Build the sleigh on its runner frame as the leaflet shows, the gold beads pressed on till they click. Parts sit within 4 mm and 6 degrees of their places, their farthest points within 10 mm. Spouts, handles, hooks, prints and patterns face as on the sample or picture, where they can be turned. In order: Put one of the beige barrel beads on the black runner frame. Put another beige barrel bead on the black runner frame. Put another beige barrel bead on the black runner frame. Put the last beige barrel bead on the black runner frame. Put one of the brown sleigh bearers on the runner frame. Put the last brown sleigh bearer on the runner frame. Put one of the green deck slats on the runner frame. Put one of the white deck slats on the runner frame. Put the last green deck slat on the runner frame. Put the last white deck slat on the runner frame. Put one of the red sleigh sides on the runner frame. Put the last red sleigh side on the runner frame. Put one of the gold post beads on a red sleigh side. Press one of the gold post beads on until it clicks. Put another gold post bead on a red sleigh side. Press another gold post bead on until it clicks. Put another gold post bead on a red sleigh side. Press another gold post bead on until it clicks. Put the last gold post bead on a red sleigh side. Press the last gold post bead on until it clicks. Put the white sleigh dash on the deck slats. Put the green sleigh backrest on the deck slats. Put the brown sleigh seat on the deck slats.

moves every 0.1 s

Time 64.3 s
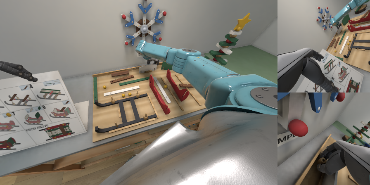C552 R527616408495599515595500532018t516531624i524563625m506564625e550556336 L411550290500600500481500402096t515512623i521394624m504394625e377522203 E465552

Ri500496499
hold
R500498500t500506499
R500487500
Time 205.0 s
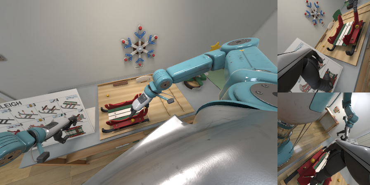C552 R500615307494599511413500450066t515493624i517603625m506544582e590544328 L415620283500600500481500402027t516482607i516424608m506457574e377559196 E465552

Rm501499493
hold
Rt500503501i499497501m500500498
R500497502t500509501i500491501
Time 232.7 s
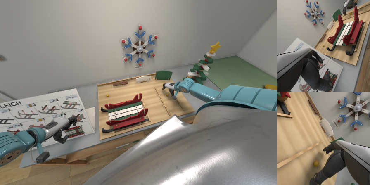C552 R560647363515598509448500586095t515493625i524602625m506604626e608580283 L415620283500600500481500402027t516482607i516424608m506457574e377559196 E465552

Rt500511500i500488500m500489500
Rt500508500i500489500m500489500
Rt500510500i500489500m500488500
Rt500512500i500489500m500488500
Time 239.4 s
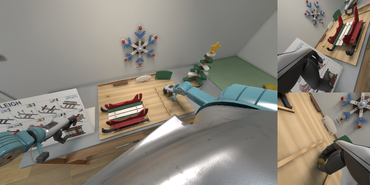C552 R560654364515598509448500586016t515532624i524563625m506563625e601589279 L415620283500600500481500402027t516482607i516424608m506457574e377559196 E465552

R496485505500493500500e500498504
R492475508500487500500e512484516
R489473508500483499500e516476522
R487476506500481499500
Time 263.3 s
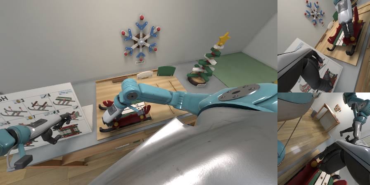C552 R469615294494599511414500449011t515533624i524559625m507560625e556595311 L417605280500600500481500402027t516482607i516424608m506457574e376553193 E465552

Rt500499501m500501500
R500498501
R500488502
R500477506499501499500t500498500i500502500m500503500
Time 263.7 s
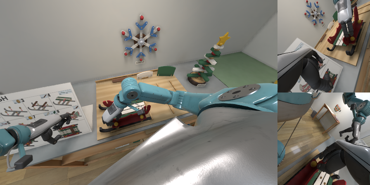C552 R469613294494599510414500449015t515532625i524561626m507562625e555595312 L417605280500600500481500402027t516482607i516424608m506457574e376553193 E465552

R500472518497501498500t500492500i500508500m500508500e488490513
R501474531494502497500t500491500i500509500m500509500
R501486542492502496500m500506500
R501500548491502495500
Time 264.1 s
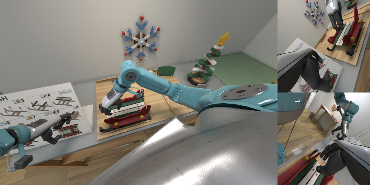C552 R469604303497600504413500451030t515525625i524569626m507570625e552589318 L417605280500600500481500402027t516482607i516424608m506457574e376553193 E465552

R501510549491503495500
R502515548492503495500
R502517547492503495500
R501520546492502495500
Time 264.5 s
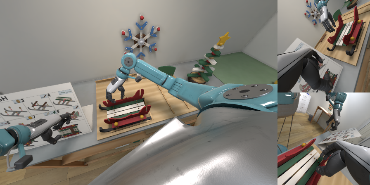C552 R470608324505599491411500454033t515523625i524571626m507571625e550585322 L417605280500600500481500402027t516482607i516424608m506457574e376553193 E465552

R501524544493502496500
R501529540494502497500
R501535528496502497500
R501539517498501498500
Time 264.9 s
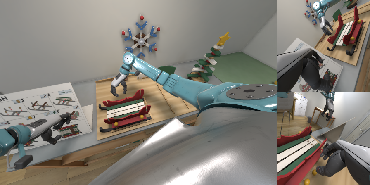C552 R471621342510597479410500457033t515523625i524571626m507571625e543582324 L417605280500600500481500402027t516482607i516424608m506457574e376553193 E465552

R501535508499501499500
R500526502
R500514500
hold
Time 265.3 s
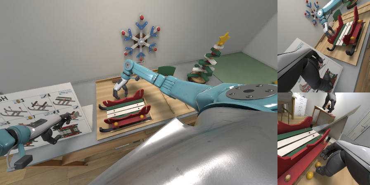C552 R471632344511597477409500458033t515523625i524571626m507571625e540584323 L417605280500600500481500402027t516482607i516424608m506457574e376553193 E465552

hold
hold
hold
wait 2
R499505499
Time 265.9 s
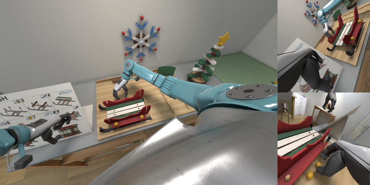C552 R471632344511597478409500458033t515523625i524571626m507571625e540584323 L417605280500600500481500402027t516482607i516424608m506457574e376553193 E465552

R499510499501500500500
R499513499
R500513500t501503500i500497500m500497500
R500511500t501505499m500498499
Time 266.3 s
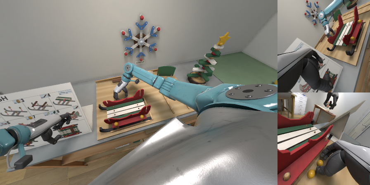C552 R471637344511597478409501458030t515524624i524569626m507569625e539585322 L417605280500600500481500402027t516482607i516424608m506457574e376553193 E465552

R500508500t500503500m500498500
Rt500503500i500498500m500499500
Rt500506499i500497499m500497499
Rt500501500i500497500m500498500
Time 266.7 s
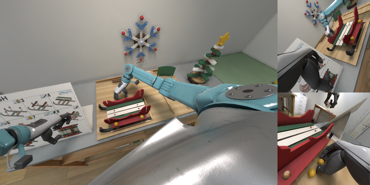C552 R471639344511597479409501458022t515530624i524566625m507567625e539585321 L417605280500600500481500402027t516482607i516424608m506457574e376553193 E465552

Rt500503500i500495500m500496500
Rt500502501
Rt500503500i500495500m500496500
Rt500499500i500499500m500496500
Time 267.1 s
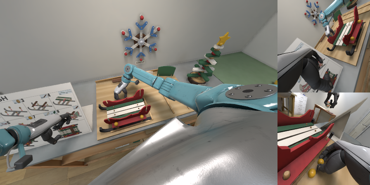C552 R471639344511597479409501458017t515531625i524562626m507563625e539585321 L417605280500600500481500402027t516482607i516424608m506457574e376553193 E465552

Rt500501499i500499499m500501500
Rt500506499i499497499m500500499
Rt501508498
Rt501506499m500499500
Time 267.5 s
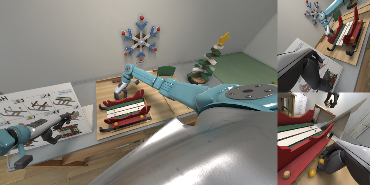C552 R471639344511597479409501458016t515532624i524563626m507563624e539585321 L417605280500600500481500402027t516482607i516424608m506457574e376553193 E465552

Ri500496499
Rt501503500
hold
hold
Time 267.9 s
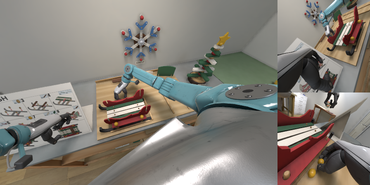C552 R471639344511597479409501458016t515532625i524562626m507563625e539585321 L417605280500600500481500402027t516482607i516424608m506457574e376553193 E465552

R500489500t501504499i499497499
R500476500
R499464500
R498458498500502500500
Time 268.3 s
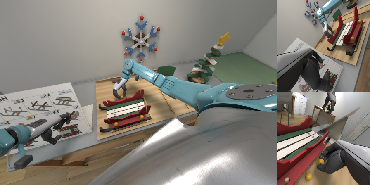C552 R470627343510597479409501458016t515532625i524562626m507563625e541584323 L417605280500600500481500402027t516482607i516424608m506457574e376553193 E465552

R493459493500507500500
R489467488499511500500
R486480484499514500500m500499499
R485492483500516500500t501506498i499495499m500497499
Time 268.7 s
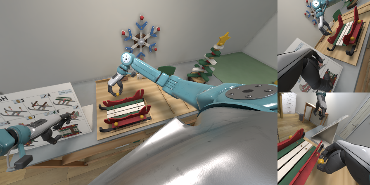C552 R465615338507597477403501474016t515532624i524562626m507562624e544583323 L417605280500600500481500402027t516482607i516424608m506457574e376553193 E465552

R485500482500517500500t501507498
R485503482499517500500
R487508485499514501500
R490511488500510501500
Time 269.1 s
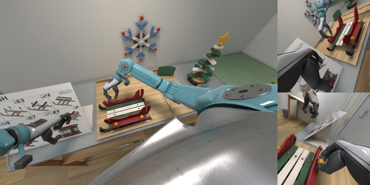C552 R459618331501597476400500497015t515532624i524562626m507562625e546589319 L417605280500600500481500402027t516482607i516424608m506457574e376553193 E465552

R494508493500505500500t501505499m500498500
R498503498500502500500t501504499i499496499m500499500
hold
hold
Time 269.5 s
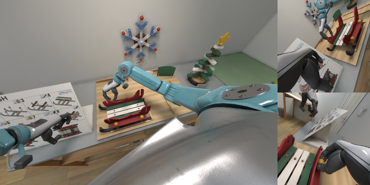C552 R458619330500597476400500500015t515532624i524562626m507562625e546590317 L417605280500600500481500402027t516482607i516424608m506457574e376553193 E465552

Ri500496499
hold
hold
R500501500
